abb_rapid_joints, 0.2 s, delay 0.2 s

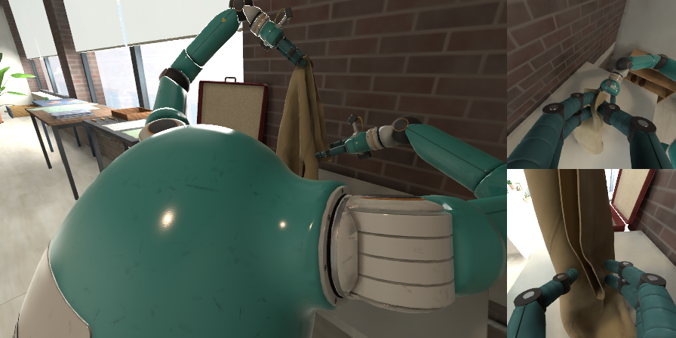R joints 96 52 -52 97 116 -49 55, 529 74 301, 0 89 -45, 100 0 0, 36, tips 0 -27 145, 12 26 147, -12 26 147. L joints 128 85 -48 94 -59 80 -93, 508 168 566, 42 -66 -62, -84 -54 0, 0, tips 0 13 145, 12 -1 147, -12 -2 146. Torso joints 381. Base. Camera -164 -278 552, 67 64 -38, 69 -72 0
T_ROB_R: MoveAbsJ [96.1,52.2,-51.5,97.0,115.7,-48.6,54.6], vmax, fine, tool0;
T_ROB_R: g_MoveTo 36.2;
T_ROB_R: Set_thumb [0.0,-27.1,145.5];
T_ROB_R: Set_index [11.5,26.2,146.8];
T_ROB_R: Set_middle [-11.5,26.2,146.8];
T_ROB_L: MoveAbsJ [128.1,84.9,-48.2,94.0,-58.5,79.6,-93.2], vmax, fine, tool0;
T_ROB_L: g_MoveTo 0.0;
T_ROB_L: Set_thumb [0.0,13.4,145.0];
T_ROB_L: Set_index [11.5,-1.2,146.6];
T_ROB_L: Set_middle [-11.5,-2.5,145.7];
Set_torso [380.9];
Set_base [0.0,0.0,0.0];

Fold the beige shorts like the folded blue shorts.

T_ROB_R: g_MoveTo 20.4;
T_ROB_R: Set_thumb [0.0,-19.2,145.5];
T_ROB_R: Set_index [11.5,16.6,146.9];
T_ROB_R: Set_middle [-11.5,16.7,146.9];
T_ROB_L: MoveAbsJ [128.1,84.9,-48.2,93.9,-58.5,79.6,-93.2], vmax, fine, tool0;
T_ROB_L: Set_thumb [0.0,-8.3,133.9];
T_ROB_L: Set_index [11.5,16.4,137.1];
T_ROB_L: Set_middle [-11.5,12.3,137.3];
